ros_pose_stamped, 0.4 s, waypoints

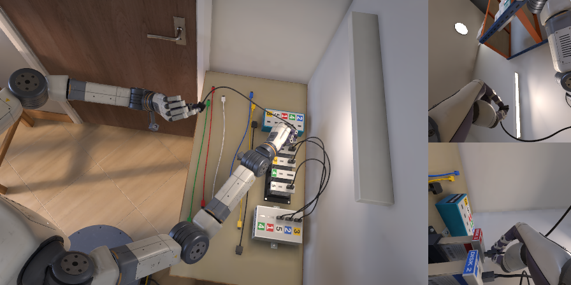R 802 -514 944, 57 -63 -53, 82 42 39, 2, tips 15 34 125, 26 49 125, 9 51 126, -10 43 56, -22 42 51. L 621 -217 1143, 57 -81 18, 72 38 -58, 0, tips 16 -38 124, 16 -57 125, 7 -46 62, -10 -43 56, -22 -42 51. Base. Camera 207 -480 2000, 37 17 -91, 50 -86 4
right_pose: {position: {x: 0.8025, y: -0.5144, z: 0.9441}, orientation: {x: 0.530, y: 0.695, z: -0.085, w: 0.478}}
right_gripper: {position: 0.0016}
right_thumb: {thumb_x: 0.0154, thumb_y: 0.0335, thumb_z: 0.1248}
right_index: {index_x: 0.0257, index_y: 0.0495, index_z: 0.1255}
right_middle: {middle_x: 0.0088, middle_y: 0.0509, middle_z: 0.1263}
right_ring: {ring_x: -0.0101, ring_y: 0.0432, ring_z: 0.0561}
right_little: {little_x: -0.0219, little_y: 0.0417, little_z: 0.0510}
left_pose: {position: {x: 0.6205, y: -0.2166, z: 1.1432}, orientation: {x: 0.104, y: 0.632, z: -0.548, w: 0.538}}
left_gripper: {position: 0.0000}
left_thumb: {thumb_x: 0.0157, thumb_y: -0.0379, thumb_z: 0.1243}
left_index: {index_x: 0.0165, index_y: -0.0574, index_z: 0.1251}
left_middle: {middle_x: 0.0067, middle_y: -0.0456, middle_z: 0.0621}
left_ring: {ring_x: -0.0099, ring_y: -0.0430, ring_z: 0.0562}
left_little: {little_x: -0.0221, little_y: -0.0416, little_z: 0.0508}
base: {forward: 0.0000, left: 0.0000, turn_left: 0.000}

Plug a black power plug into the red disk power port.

right_pose: {position: {x: 0.8047, y: -0.5130, z: 0.9478}, orientation: {x: 0.551, y: 0.682, z: -0.097, w: 0.471}}
right_gripper: {position: 0.0000}
right_thumb: {thumb_x: 0.0169, thumb_y: 0.0564, thumb_z: 0.1164}
right_index: {index_x: 0.0206, index_y: 0.0389, index_z: 0.1211}
right_middle: {middle_x: 0.0056, middle_y: 0.0391, middle_z: 0.1199}
right_ring: {ring_x: -0.0103, ring_y: 0.0427, ring_z: 0.0558}
right_little: {little_x: -0.0216, little_y: 0.0417, little_z: 0.0510}
left_pose: {position: {x: 0.6206, y: -0.2165, z: 1.1433}, orientation: {x: 0.104, y: 0.633, z: -0.548, w: 0.537}}
left_thumb: {thumb_x: 0.0172, thumb_y: -0.0465, thumb_z: 0.1218}
left_index: {index_x: 0.0174, index_y: -0.0485, index_z: 0.1221}
left_middle: {middle_x: 0.0066, middle_y: -0.0452, middle_z: 0.0626}
left_ring: {ring_x: -0.0099, ring_y: -0.0431, ring_z: 0.0560}
left_little: {little_x: -0.0217, little_y: -0.0418, little_z: 0.0514}
